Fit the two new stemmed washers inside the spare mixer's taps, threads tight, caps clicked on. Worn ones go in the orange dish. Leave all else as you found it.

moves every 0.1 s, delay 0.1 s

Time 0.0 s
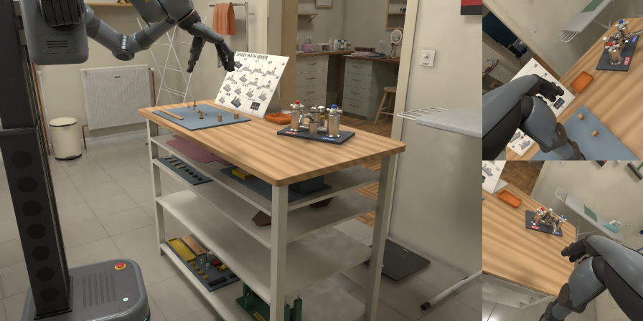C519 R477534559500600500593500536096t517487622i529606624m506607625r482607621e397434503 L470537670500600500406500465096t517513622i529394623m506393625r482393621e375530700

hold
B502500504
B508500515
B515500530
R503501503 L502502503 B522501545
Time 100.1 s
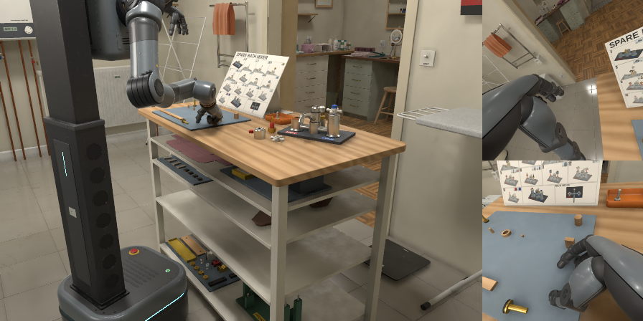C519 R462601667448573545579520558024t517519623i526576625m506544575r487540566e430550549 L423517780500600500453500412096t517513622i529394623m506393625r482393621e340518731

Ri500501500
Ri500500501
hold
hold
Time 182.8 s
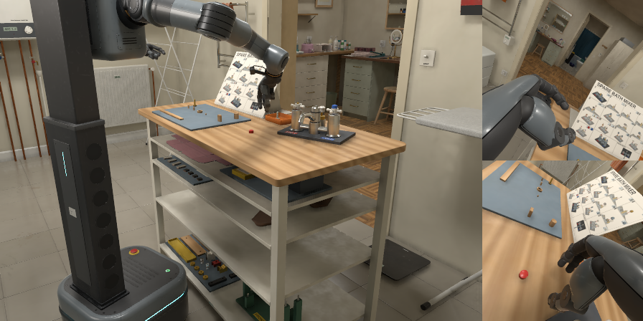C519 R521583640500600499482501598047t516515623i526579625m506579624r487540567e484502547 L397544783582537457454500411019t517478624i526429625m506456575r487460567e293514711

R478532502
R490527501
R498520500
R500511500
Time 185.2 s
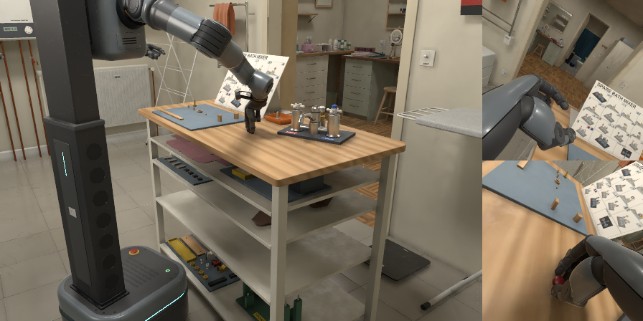C519 R510604641500600500481500598013t517528624i525559625m506557625r487540567e481514548 L396544783582537458454500411019t517478624i526429625m506456575r487460567e293514711

Rt501509498i500497499m500497498r500500497
R500500499t501512497i500496498m500495498
R500493500r500500497
R501484500t501511497i500494498m500494498r500500497e503485497
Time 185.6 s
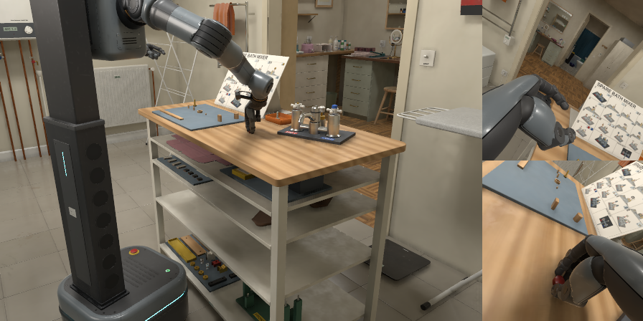C519 R510604641500600500481500598012t517530623i525559625m506557624r487540564e481514548 L396544783582537458454500411019t517478624i526429625m506456575r487460567e293514711

R502476500r500500497
R506472500r500500497
R517471499
R529471497r500500497
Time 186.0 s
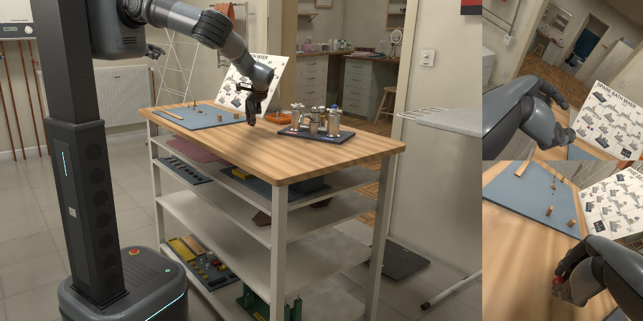C519 R512594641500600500481500598011t517530623i525559625m506557625r487540561e482507547 L396544783582537457454500411019t517478624i526429625m506456575r487460567e293514711

R537472497
R541474497
R542474497r500501499
R541473496500501500500
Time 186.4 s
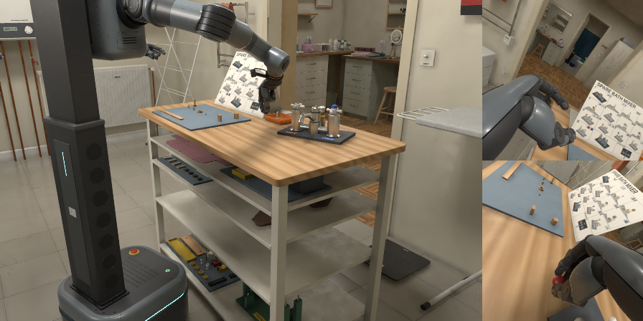C519 R529581639500600500481500598011t517530623i525559625m506557625r487540558e486504550 L397544783582537458454500411019t517478624i526429625m506456575r487460567e293514711

R540474496
R541475496500500500500r500501499
R540478497
R536485497
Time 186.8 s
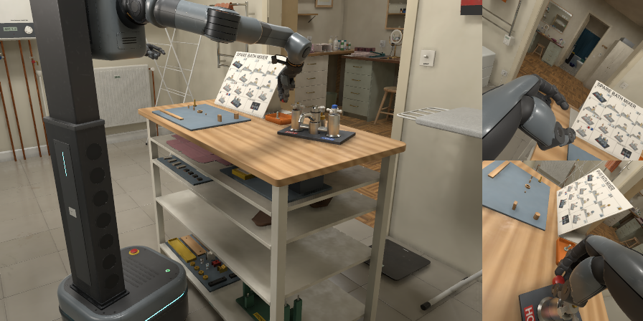C519 R545570637500600500481500598011t517530623i525559625m506557625r487541557e489505555 L396544783582537458454500411019t517478624i526429625m506456575r487460567e293514711

R523498498
R509510499
R502509499
hold
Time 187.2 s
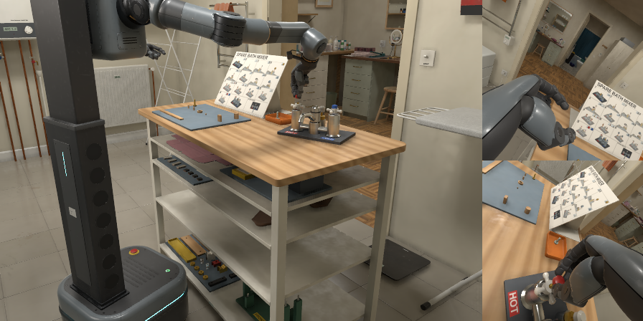C519 R555569637500600500481500598011t517530623i525559625m506557625r487542557e492508562 L397545783582537458454500411019t517478624i526429625m506456575r487460567e293514711

hold
hold
R501504500t501512497i499493498m500494497r500501500
R501507499t501517495i499491497m500491496
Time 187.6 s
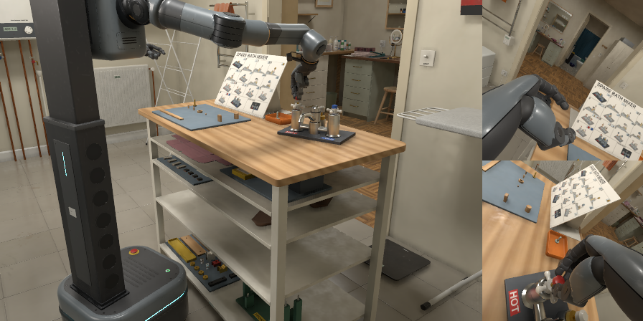C519 R555570637500600500481500598011t517530623i525559625m506557625r487542557e492509563 L396544783582537458454500411019t517478624i526429625m506456575r487460567e293514711

R500508499t501518495
R499507500t501519494i499490497
R499507500
R500508500
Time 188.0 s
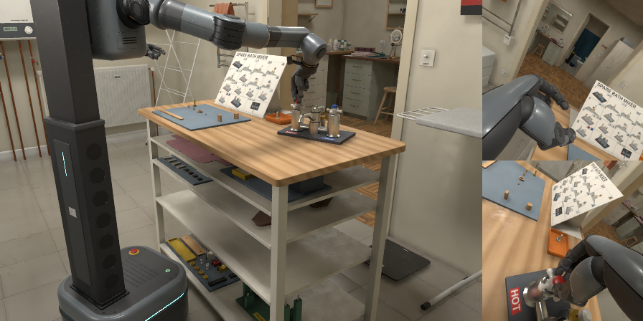C519 R555573636500600500481500598010t516531623i525559625m506556625r486543557e492510563 L396544783582537458454500411019t517478624i526429625m506456575r487460567e293514711

R500509500
R500511499
hold
hold
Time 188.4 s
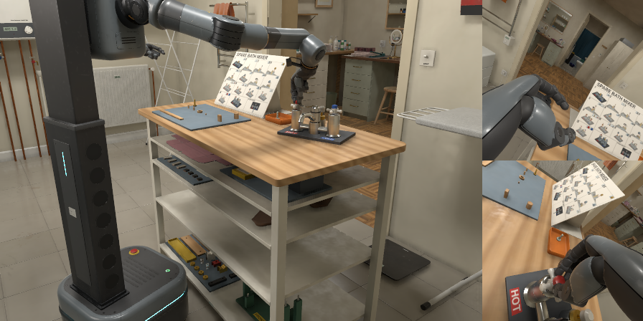C519 R555574637501600501481500598010t516530623i524558625m506556624r486543557e492511564 L396544783583537458454500411019t517478624i526429625m506456575r487460567e293514711

R501507499
R501504499
R501501499
R501499499
R501498499e501495499
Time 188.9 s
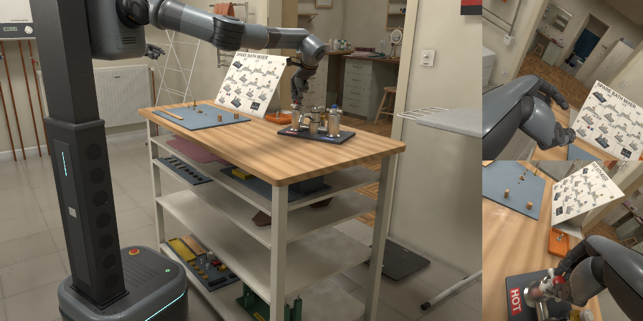C519 R555573637500600500481500598010t516530623i525558625m506556625r486543557e492511563 L396545783582537458454500411019t517478624i526429625m506456575r487460567e293514711

R500498499
R500498500
hold
hold
Rt501509498i500495498m500495498
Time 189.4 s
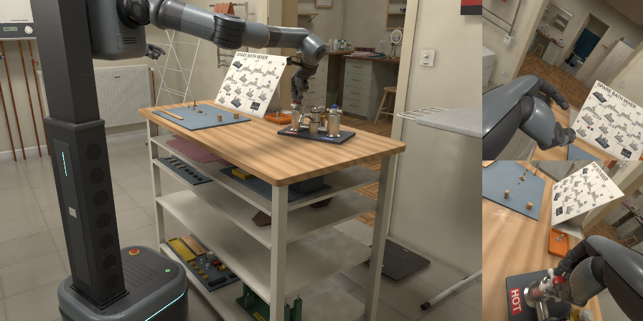C519 R555573636500600500481500598011t516530623i525559625m506557625r486543557e492510563 L396544783582537458454500411019t517478624i526429625m506456575r487460567e293514711

R500499500t500499500i500499500m500499500
Ri500501500m500501500
Rt500499500i500502500m500502500
Rt500499500i500502500m500502500
R500498499t500498500i500503500m500503500
R500490500t500492500i501510499m500511499r500499504
R501481500t500487500i501514499m500516499r500499505
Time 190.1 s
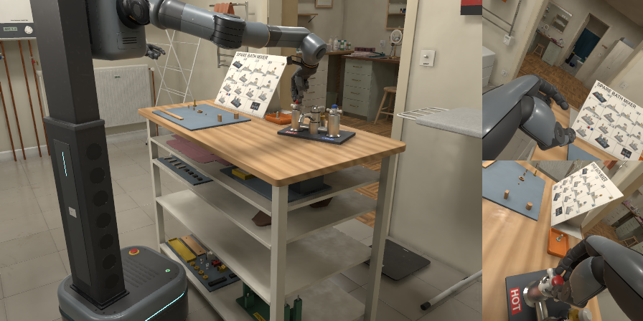C519 R555571636500600500481500598021t516526624i525564625m506563625r486543558e492509563 L397544783582537458454500411019t517478624i526429625m506456575r487460567e293514711

R505477497500503500500i501512500m500514500r500499505
R508478494500507500500t501495500m500508500r500499505
R508486493500512500500t501500500i500502500r500499504
R508494494500517500500r500499504
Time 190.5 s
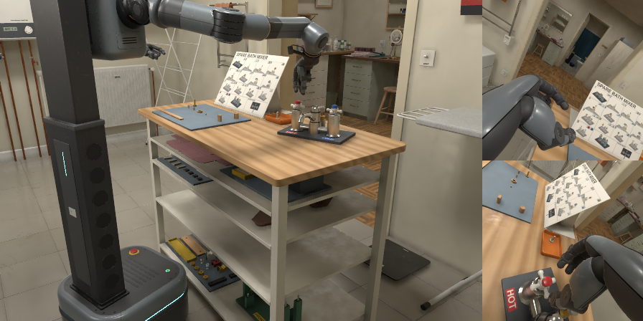C519 R558563635500600500489500599044t517516624i526576625m506576625r487541564e492505561 L396545783582537457454500411019t517478624i526429625m506456575r487460567e293514711

R510498493500518500500
R511499492500518500500
R512499491500518499500e497487491
R512500491500518499500
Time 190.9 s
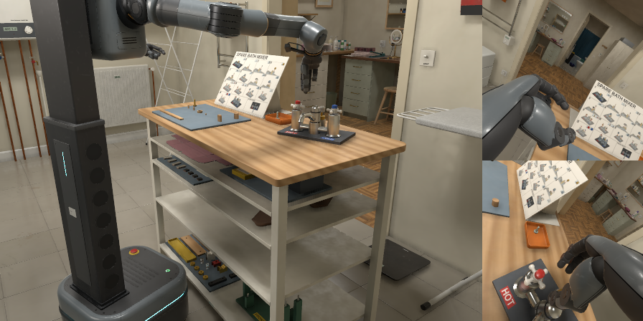C519 R562562632500600500516500599043t517517624i526576625m506577625r487540567e490501556 L397544783582537458454500411019t517478624i526429625m506456575r487460567e293514711

R512499491500519499500
R512500491500519500500
R513499491500518500500
R512499492500518499500
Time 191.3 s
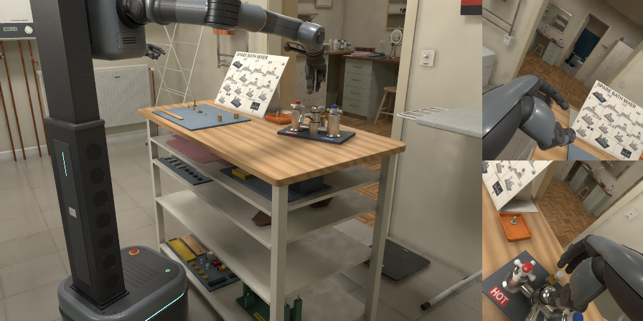C519 R568562628500600500543500590043t517517624i526576625m506577625r487540567e489496553 L396544783582537458454500411019t517478624i526429625m506456575r487460567e293514711

R512499492500518499500
R512499491500518499500
R512499491500518499500
R512499491500518500500
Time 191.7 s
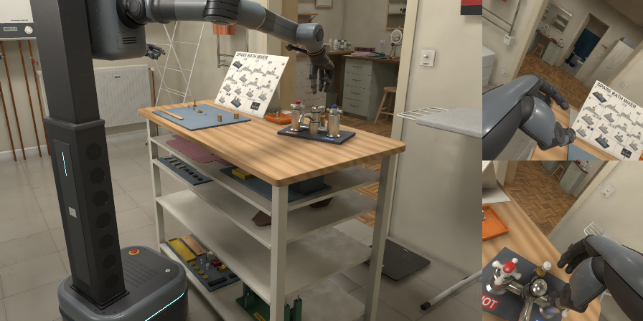C519 R574561623500600500569500573043t517517624i526576625m506577625r487540567e489492552 L396544783582537458454500411019t517478624i526429625m506456575r487460567e293514711

R513499491500519500500
R513499492500519499500
R512500492500518499500
R511499491500518499500
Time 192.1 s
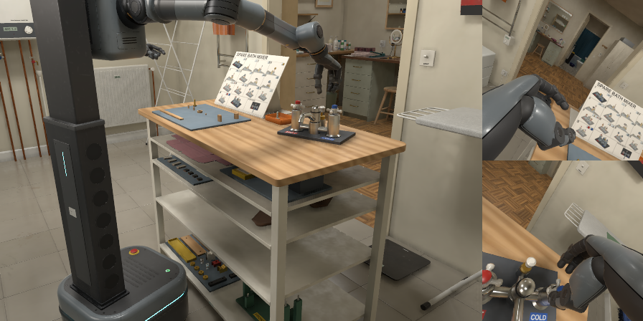C519 R579561620500600500586500551043t517517624i526576625m506577625r487540567e489492553 L397544783582537458454500411019t517478624i526429625m506456575r487460567e293514711

R510500492500518500500
R510500494500518500500
R509502494500517499500
R508505494500514499500
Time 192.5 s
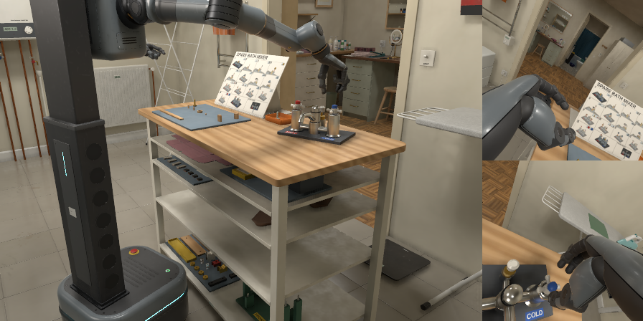C519 R583561617500600500596500528043t517517624i526576625m506577625r487540567e490495554 L396544783582537458454500411019t517478624i526429625m506456575r487460567e293514711

R506511495499508500500
R505515497
R502511498500500500500
R500504499
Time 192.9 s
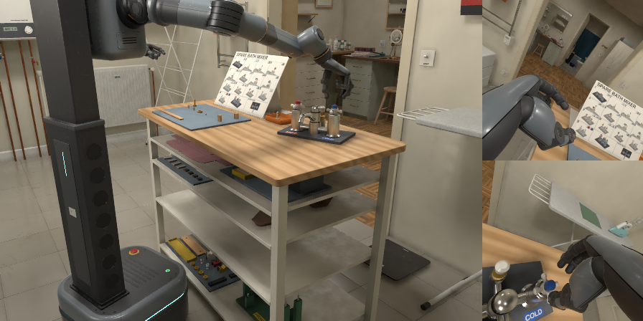C519 R586566615500600500598500518043t517517624i526576625m506577625r487540567e491500556 L396544783582537458454500411019t517478624i526429625m506456575r487460567e293514711

hold
hold
hold
R500508500t500503500i500497500m500497500
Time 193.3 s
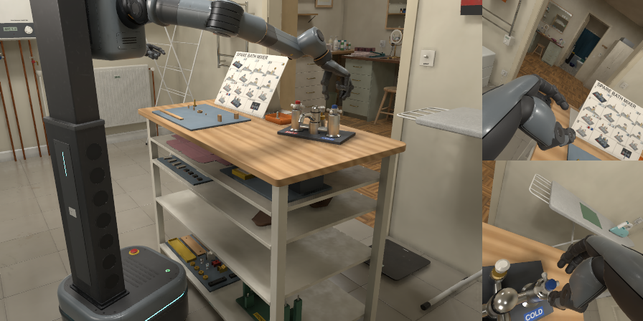C519 R586566615500600500598500519043t517517624i526576625m506577625r487540567e490500556 L396544783582537458454500411019t517478624i526429625m506456575r487460567e293514711

R501516500t500505500i500495500m500495500
R500519500t500505500i500495500m500495500
R500516500t500504500i500495500m500495500e502506504
R500510500t500504500i500495500m500495500
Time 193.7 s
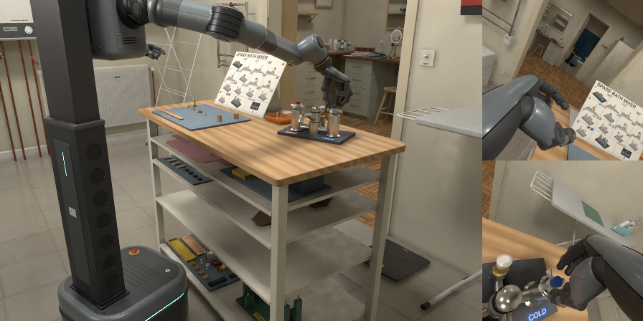C519 R586573615500600500598500519033t517522624i526571625m506572625r487540567e490504557 L397544783582537458454500411019t517478624i526429625m506456575r487460567e293514711

Rt500504500i500495500m500495500
Rt500504500i499495500m500495500
Rt500504500i499495500m500495500
Rt500504500i499495500m500495500
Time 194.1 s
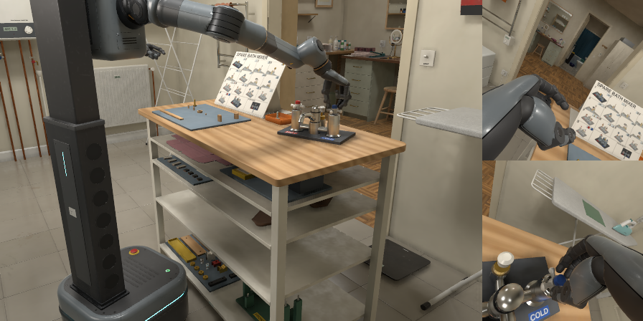C519 R586574615500600500598500519023t517526624i525565625m506566625r487540567e491504558 L396544783582537458454500411019t517478624i526429625m506456575r487460567e293514711

Rt500504500i499494500m500495500
Rt500505500i499494500m500495500
Rt500505500i500498500m500495500
Rt500501499i500497499m500499499
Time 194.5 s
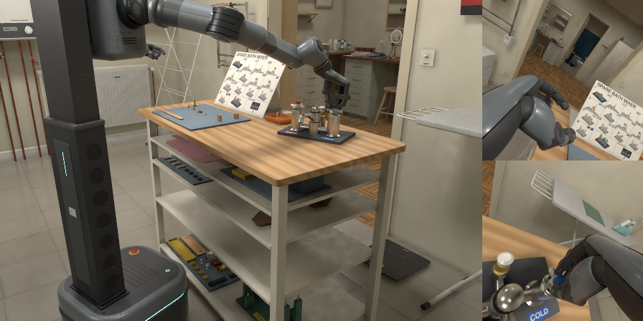C519 R586574615500600500598500519014t517530624i525560625m506560625r487540567e491504558 L397544783582537458454500411019t517478624i526429625m506456575r487460567e293514711

Rt500507498i500494498m500497498r500500499
Rt501513496i499491497m500494497r500500497
hold
Rr500500497
Rr500500497
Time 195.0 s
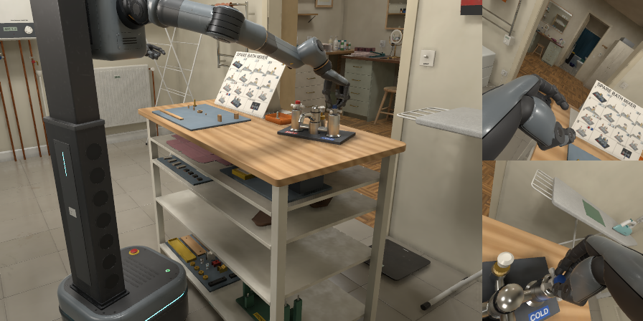C519 R586574615500600500598500519011t517531623i525559625m506559624r487540564e491504558 L397544783582537458454500411019t517478624i526429625m506456575r487460567e293514711

R499498500r500500497
R499490500r500500497
R500482499t501513496r500500497
R501477494500502500500t501512497
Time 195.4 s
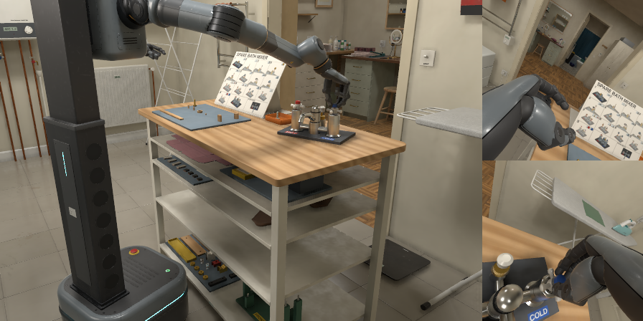C519 R586571615500600500598500519011t517531623i525559625m506559625r487540560e491502557 L397544783582537458454500411019t517478624i526429625m506456575r487460567e293514711

R502482487500505500500r500501498
R506496476500511500500r500501498
R508512467500516500500
R510518463500518500500
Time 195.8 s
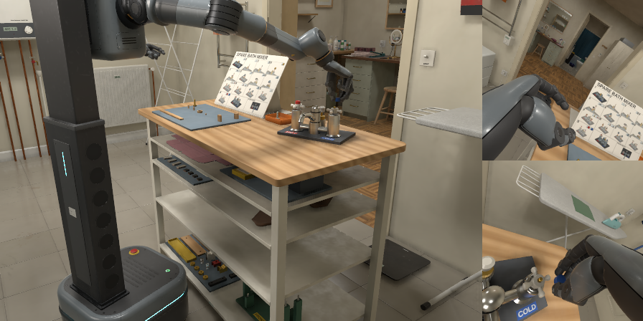C519 R588568607500600500600500507011t517531624i525559625m506559625r487541557e490499555 L396545783582537458454500411019t517478624i526429625m506456575r487460567e293514711

R510520462500517500500t502512497r500501499
R507522466500516500500
R505524472499513499500
R504530483499508499500t502514496i499491497m500494497r500501500
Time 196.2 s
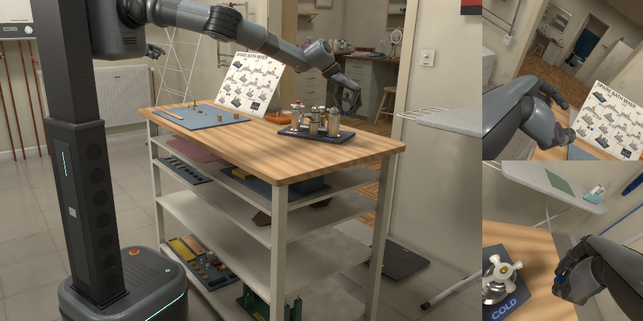C519 R592577592499600500598501481011t517531624i525559625m506559625r486542556e489504555 L397544783582537458454500411019t517478624i526429625m506456575r487460567e293514711

R502533494t502513496i499492497
R500535499t502515495i499491497
R500534500t502516495i499490497m500493497
R499533500t502515495i499491497m500494497
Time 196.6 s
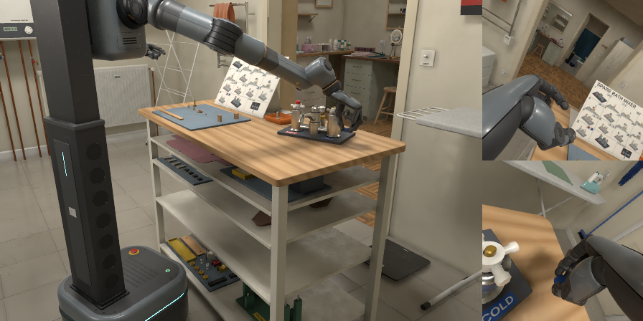C519 R593591589500600500597500477011t517531624i525559625m506559624r486543556e489513559 L397544783582537458454500411019t517478624i526429625m506456575r487460567e293514711

R499530501t501513496i499492497m500495498
R500522500t501512496
R500514500
hold
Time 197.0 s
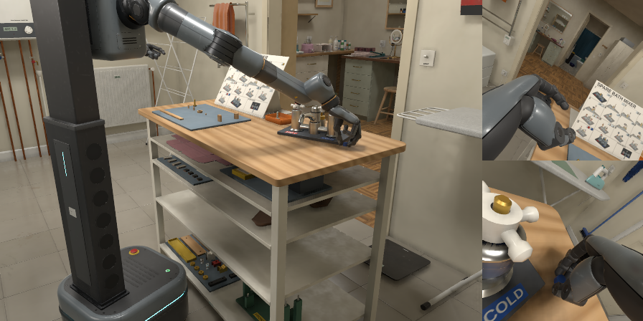C519 R593603589500600500597500477011t517531623i525559625m506559624r486543556e488522566 L397544783582537458454500411019t517478624i526429625m506456575r487460567e293514711

R499501500
hold
hold
R501501500t501509498i500495499m500496499
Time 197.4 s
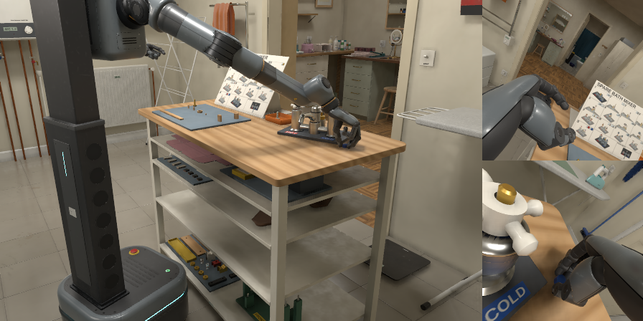C519 R592604589500600500597500477011t517531623i525559625m506559624r486543556e488522566 L396544783582537458454500411019t517478624i526429625m506456575r487460567e293514711

R501502500t500503499i500498499m500499499
R500502500t500499500i500501500m500501500
Rt500499500
Rt500498500i500502500m500502500
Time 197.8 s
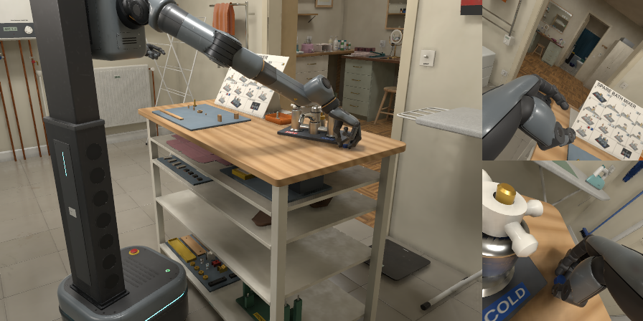C519 R593604589500600500597500477014t517529623i525560625m506560624r486543556e488523567 L396544783582537458454500411019t517478624i526429625m506456575r487460567e293514711

R500499499t500498500i500503500m500503500
R500491500t500494500i501508500m500508500r500499502
R500479500t500489500i501514500m500512500r500499505e502484487
R500468500t500486500i502516500m500516500r500499505
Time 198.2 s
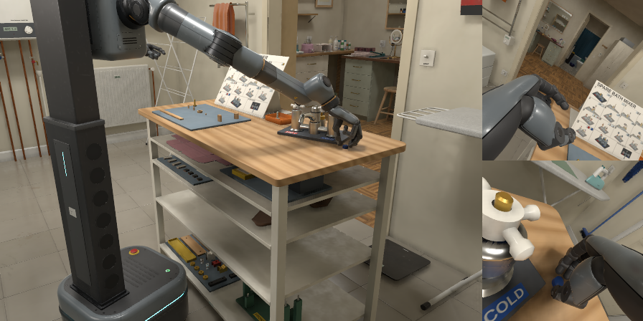C519 R592601589500600500597500477024t516525623i525565625m506565624r486543558e488522565 L397545783582537458454500411019t517478624i526429625m506456575r487460567e293514711

R499461500t500487500i501514500m500514500r500499505
R500458503t500493500m500509500r500499505
R499460507500499501500r500499504
R497466518500492501500r500499503
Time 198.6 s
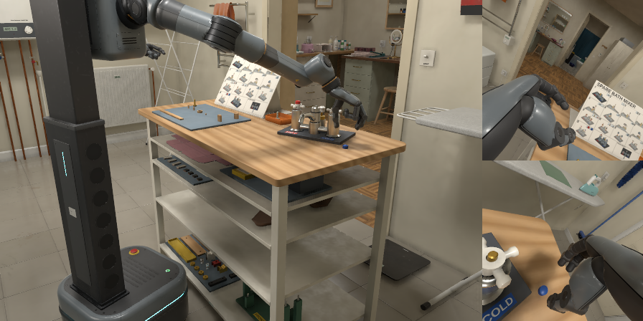C519 R592582590500600500597500478053t516512624i527581625m506581624r487541565e489509557 L396544783582537458454500411019t517478624i526429625m506456575r487460567e293514711

R496471531500485501500
R494474538500481501500
R493476539501481500500
R494481536501482500500
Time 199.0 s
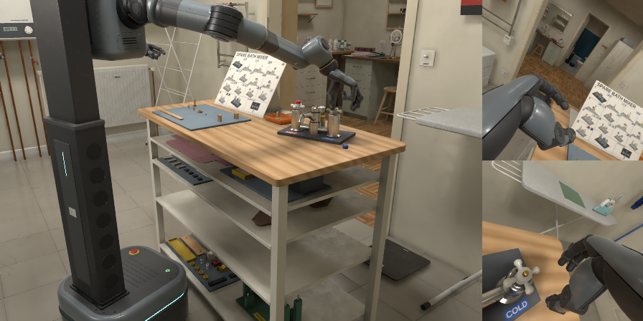C519 R589571605500600500600500503054t516512624i527582625m506582624r487540566e490502556 L396544783582537458454500411019t517478624i526429625m506456575r487460567e293514711

R495487530500484500500
R496501520500490501500
R498511511
R500511504
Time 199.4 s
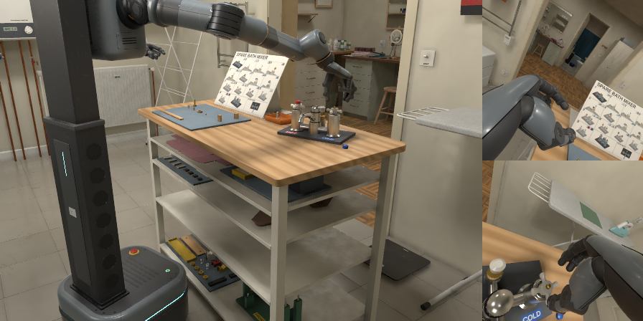C519 R588569615500600500598500519054t516512624i527582625m506582624r487540566e491502557 L396544783582537458454500411019t517478624i526429625m506456575r487460567e293514711

Re500499501
hold
R499499500
R499502500t500503500i500497500m500497500
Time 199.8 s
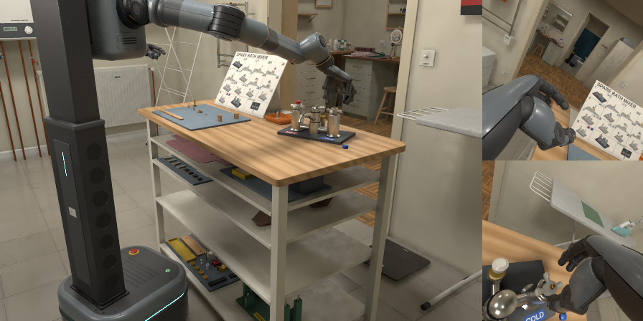C519 R588571615500600500598500519054t516512624i527582625m506582624r487540566e491503559 L396544783582537458454500411019t517478624i526429625m506456575r487460567e293514711

R500508500t500506500i500495500m500495500
R500515500m500495500
R500517500t500504500i500495500m500495500
R499515499t500504500i500495500m500495500
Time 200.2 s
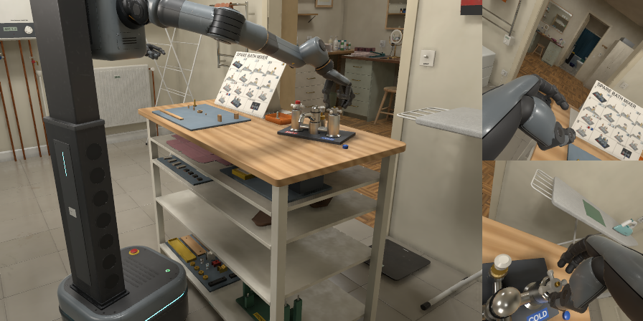C519 R588576615500600500598500519043t516517624i526576625m506576624r487540566e491507560 L397544783582537458454500411019t517478624i526429625m506456575r487460567e293514711

R499509499t500504500i500495500m500495500
R500503499t500504500i500495500m500495500
Rt500504500i499495500m500495500
Rt500504500i499495500m500495500
